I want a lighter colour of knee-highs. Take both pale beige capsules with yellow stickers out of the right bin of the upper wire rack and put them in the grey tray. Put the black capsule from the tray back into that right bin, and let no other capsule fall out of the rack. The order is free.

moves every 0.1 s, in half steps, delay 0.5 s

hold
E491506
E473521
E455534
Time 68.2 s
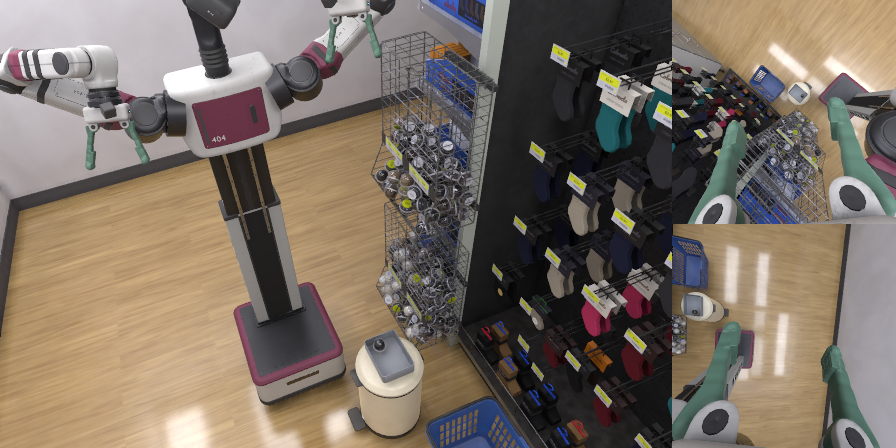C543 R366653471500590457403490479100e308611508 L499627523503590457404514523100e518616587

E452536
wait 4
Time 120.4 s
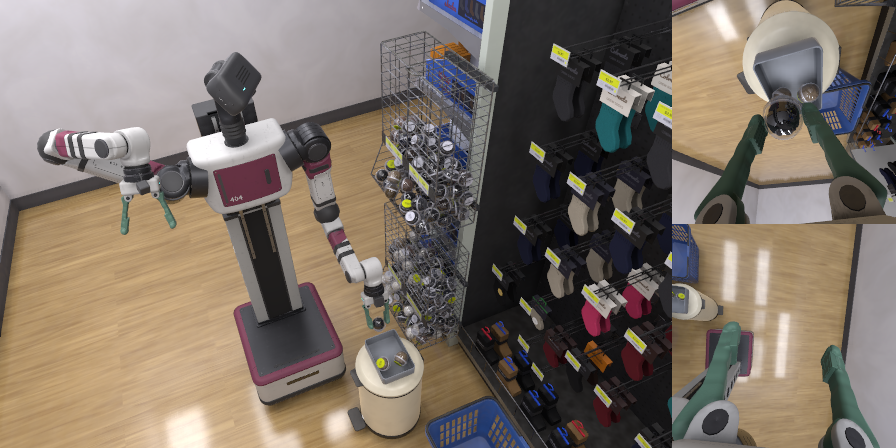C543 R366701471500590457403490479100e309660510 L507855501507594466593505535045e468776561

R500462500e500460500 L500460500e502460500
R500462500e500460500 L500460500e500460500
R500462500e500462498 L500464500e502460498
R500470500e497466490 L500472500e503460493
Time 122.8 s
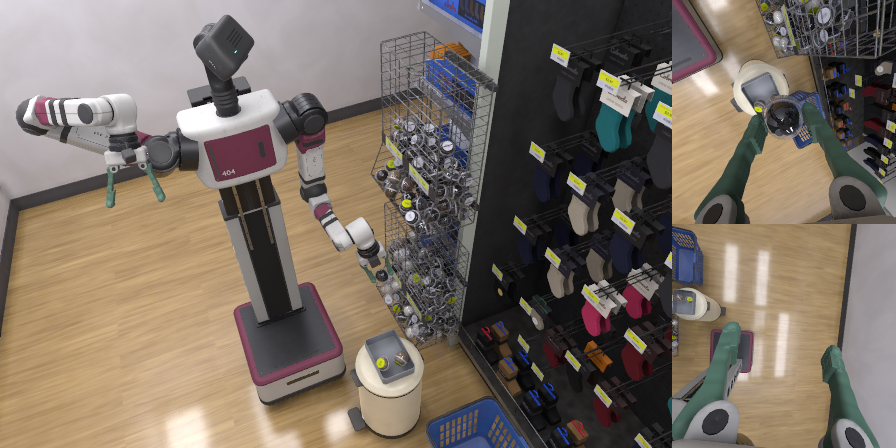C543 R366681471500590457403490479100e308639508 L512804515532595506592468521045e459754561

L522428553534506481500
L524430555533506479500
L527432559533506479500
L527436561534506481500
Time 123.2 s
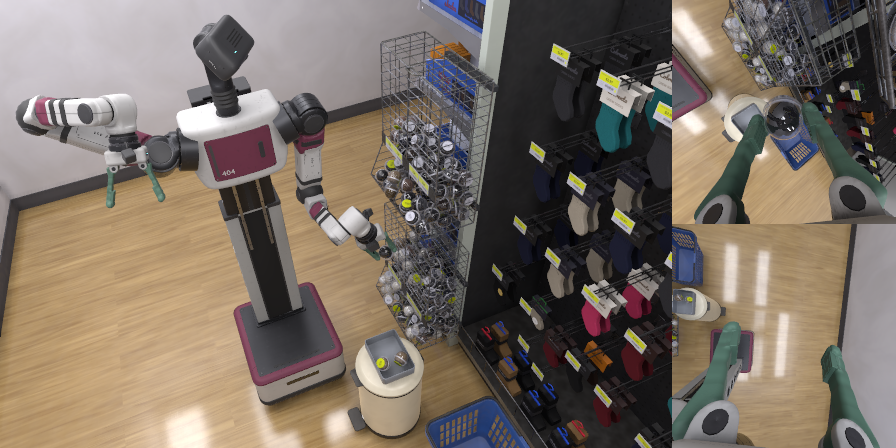C543 R366681471500590457403490479100e308639508 L516790524544587523588453510045e457754559

L529440562534506481500
L532444564533506479500
L533454560530506481500
L530464552526506484500
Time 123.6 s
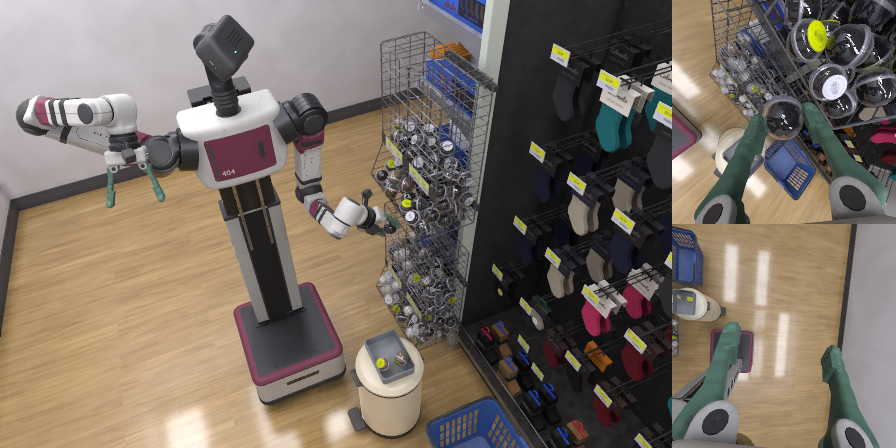C543 R366681471500590457403490479100e308639508 L522772538559569541578439491045e456754561

L522476539518504487500
L514488524511502492500
L508496511
L503498504
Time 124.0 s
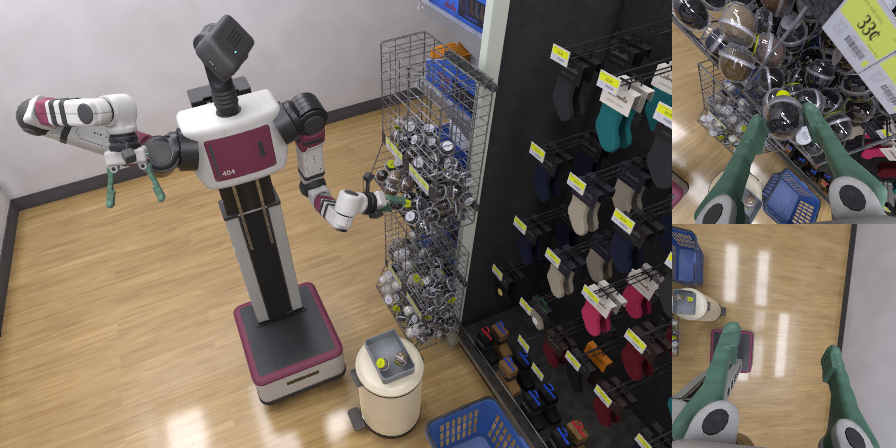C543 R366681471500590457403490479100e308639508 L528761552570549552569433472045e460753571

L500498502502500500500
hold
hold
L509510507
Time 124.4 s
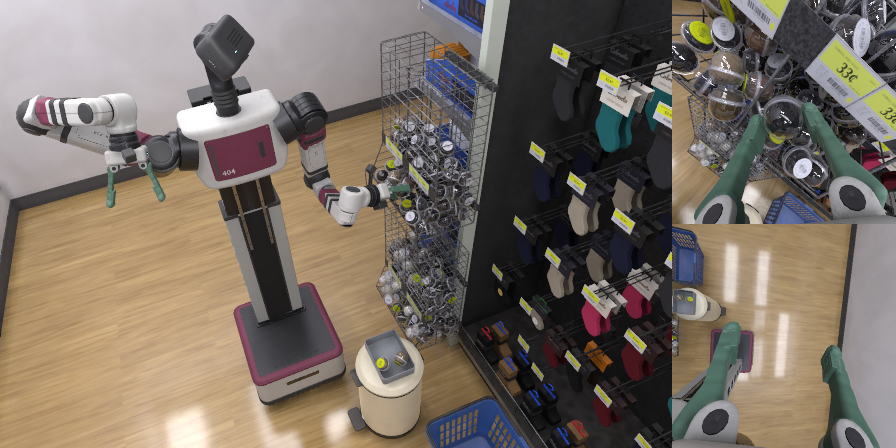C543 R366681471500590457403490479100e308639508 L532757558574539555564431464045e462752577

L520520511
L524524515
L523522517
L518518513498500500500
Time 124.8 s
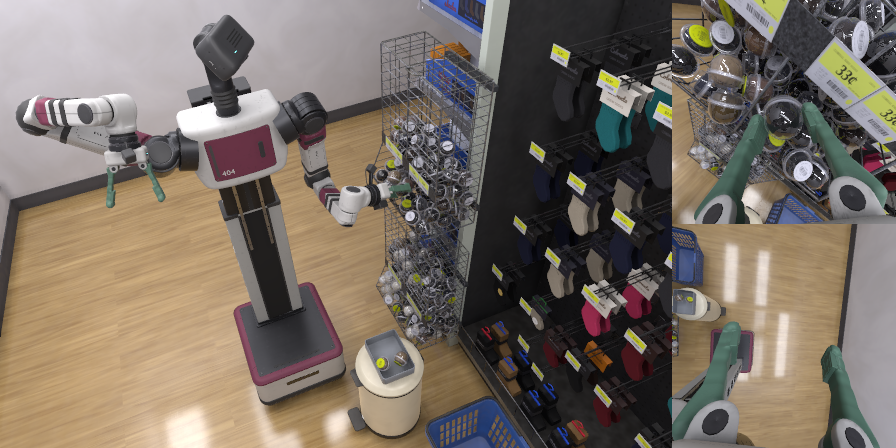C543 R366681471500590457403490479100e308639508 L532757558574539555563432464045e462752577

L511512508
L507510507
L507506505
L505504503
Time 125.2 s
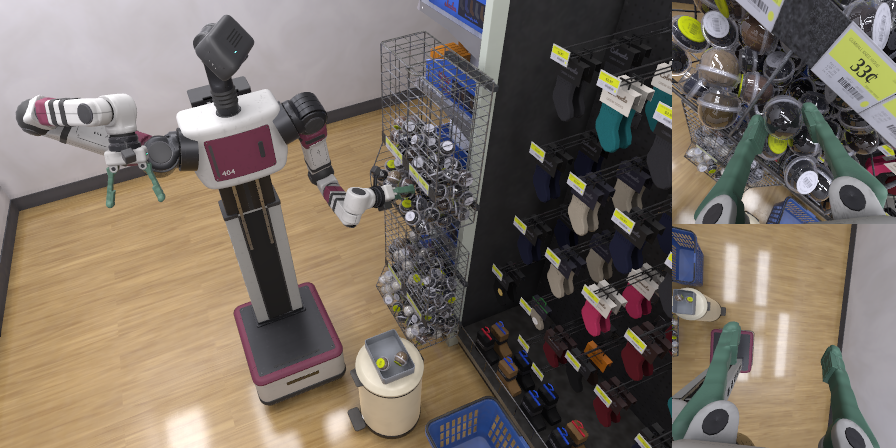C543 R366681471500590457403490479100e308639508 L537762561574539556563432464045e467751581

L502502502500500500507
hold
hold
hold
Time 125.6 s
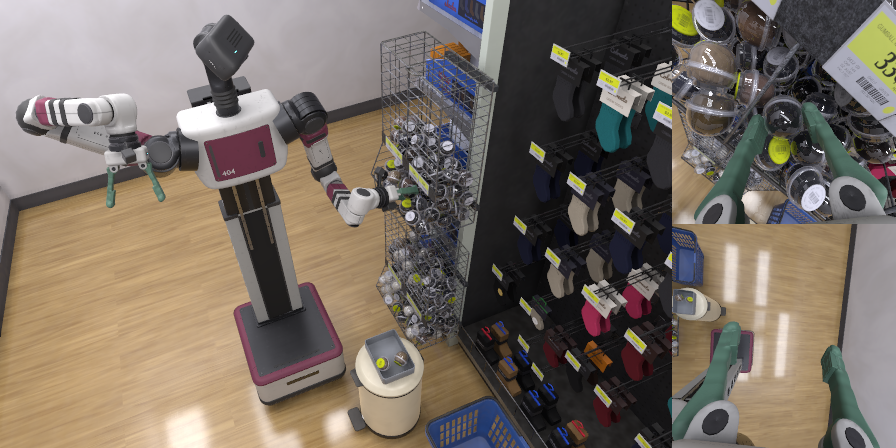C543 R366681471500590457403490479100e308639508 L539764563574539555563431464045e469750583

hold
hold
L493498495
L489494492
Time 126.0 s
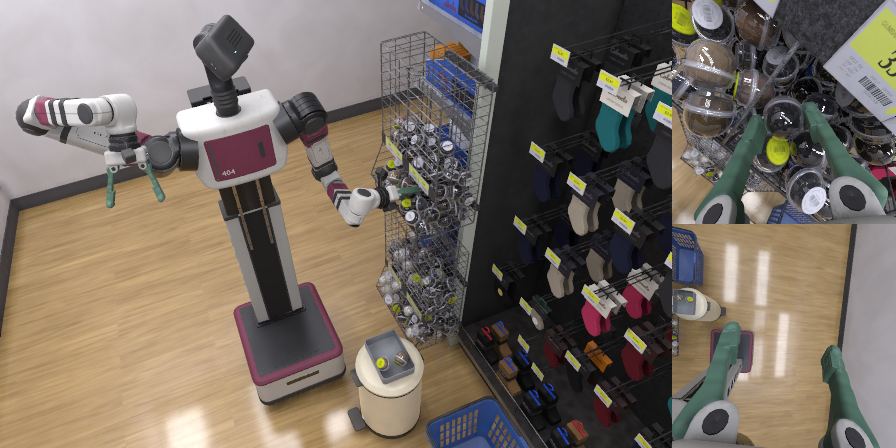C543 R366681471500590457403490479100e308639508 L539764563574539555563431464052e469750584

L484492488
L482490485
L477488479
L472484476
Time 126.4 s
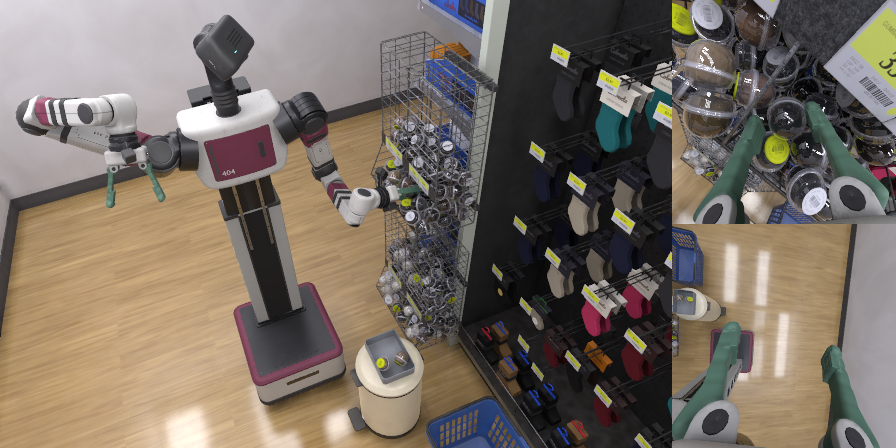C543 R366681471500590457403490479100e308639508 L539764563574539555563431464052e468750583

L475482469
L480480459
L487478437
L492476420
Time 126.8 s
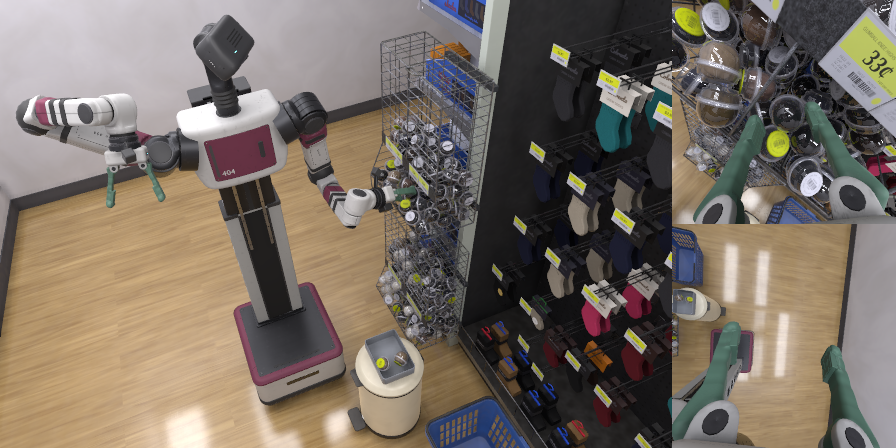C543 R366681471500590457403490479100e308639508 L534762559574539555563431464052e464751579

L496476416
L497478424
L498482446
L499488466
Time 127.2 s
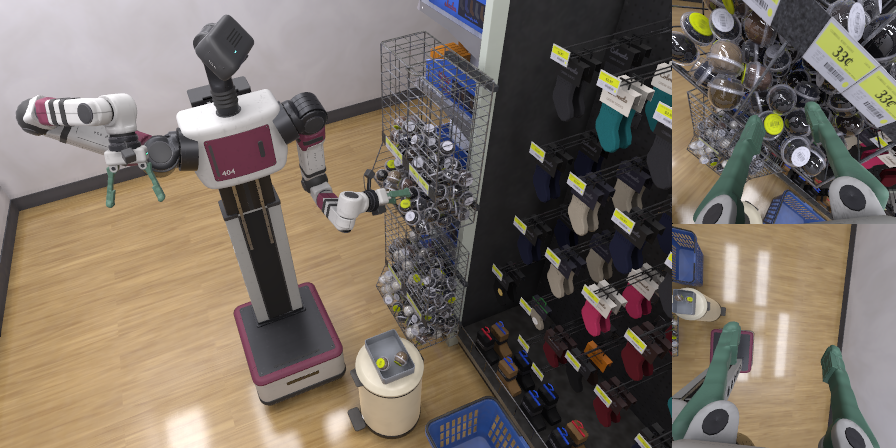C543 R366681471500590456403490479100e308639508 L530757550574539555563431464052e461754568

L500494484
hold
hold
hold
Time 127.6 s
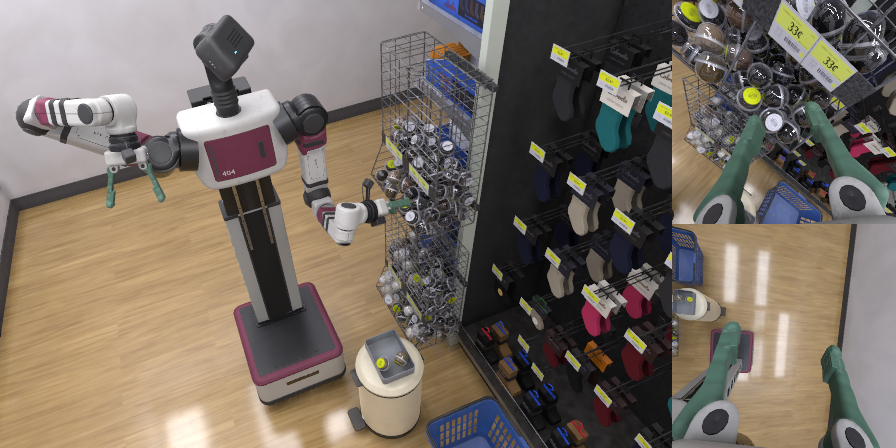C543 R366681470500590457403490479100e308639508 L529753533573539556563431464052e463754552

hold
hold
hold
hold
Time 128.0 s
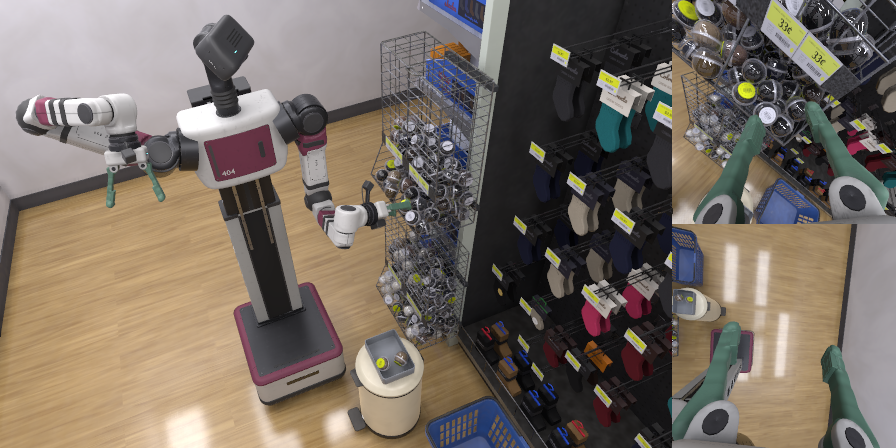C543 R366681471500590457403490479100e308639508 L529752531573539555563431464052e464754550

hold
hold
hold
hold
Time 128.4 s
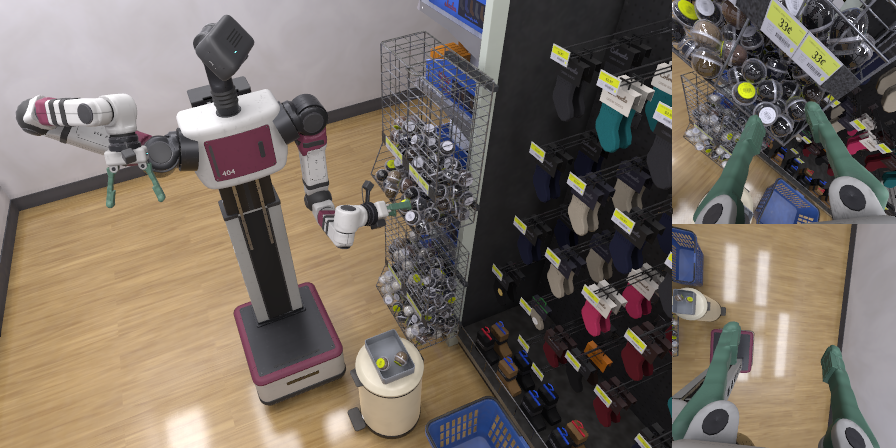C543 R366681471500590457403490479100e308639508 L529752531574539555563431464052e464754550

hold
hold
hold
hold
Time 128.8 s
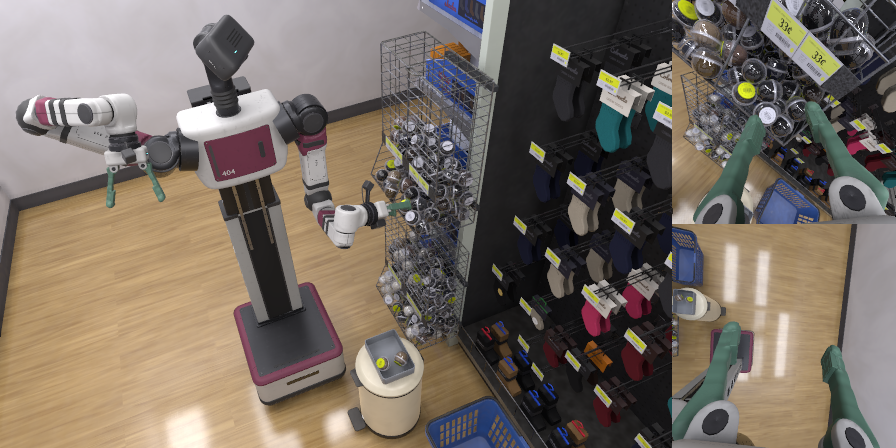C543 R366681471500590457403490479100e308639508 L529752531574539555563431464052e464754550

done
